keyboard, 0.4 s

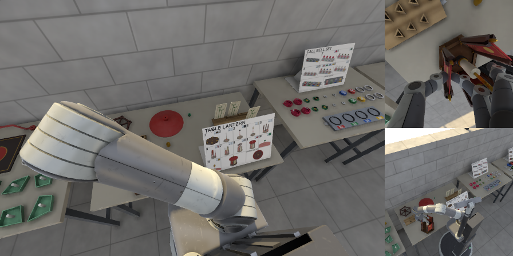R -352 729 328, 14 99 -4, 95 -15 -28, 3, tips 0 -13 175, 30 95 176, 0 13 178, -30 95 176. Base. Camera 1680, 0 81 58, 100 0 0

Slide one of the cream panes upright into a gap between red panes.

> r2 z10 thumb 0 -4 0 index 0 27 -16 middle 0 3 0 ring 0 27 -17
